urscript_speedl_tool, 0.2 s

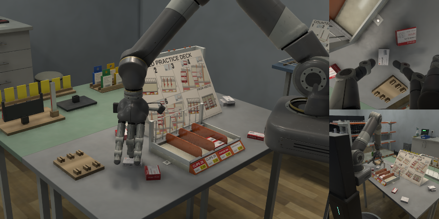R -86 614 1182, 0 100 -3, -7 -3 -100, 47, tips 0 -36 176, 30 125 157, 0 34 178, -30 123 158. Base. Camera 680, 1 37 93, 100 -3 0

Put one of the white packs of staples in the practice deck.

speedl(in_tool([-0.002, 0.001, 0.012, 0.00, 0.00, 0.00]), a=5)
rq_move(176)
set_thumb([0.000, 0.000, 0.000])
set_index([0.000, 0.000, 0.000])
set_middle([0.000, 0.000, 0.000])
set_ring([0.000, 0.000, 0.000])
set_base([0.000, 0.000, 0.00])
